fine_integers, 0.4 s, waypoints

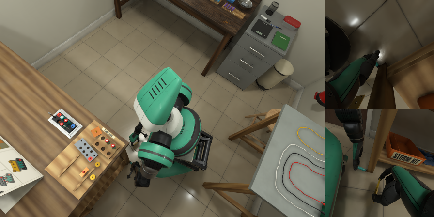R 330 46 172, -26 17 -95, 54 84 0, 29, tips 16 17 124, 16 77 126, 7 45 63, -10 43 56, -22 42 51. L 336 231 100, 79 -23 -57, 57 -10 82, 27, tips 55 -104 74, 27 -140 101, 5 -152 103, -18 -145 98, -40 -123 85. Base. Camera 200 346 1798, 0 -42 -91, -94 -31 14
33046,4634,17180,-7934,-27297,-1284,2932,1597,1665,12441,1625,7736,12564,674,4460,6264,-990,4251,5602,-2174,4160,5127,33637,23071,9985,17702,14155,6781,2747,5544,-10387,7424,2654,-14049,10074,453,-15219,10287,-1807,-14460,9782,-3982,-12298,8475,0,0,0

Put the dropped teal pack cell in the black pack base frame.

33054,4638,17187,-7932,-27297,-1291,1424,1783,4377,11830,1842,5057,11940,675,4462,6256,-1000,4273,5570,-2139,4159,5130,35816,21965,10603,17670,14117,6797,1636,5596,-10411,7513,2697,-14356,9668,453,-15020,10587,-1814,-14471,9769,-4026,-12306,8530,-12,-8,3
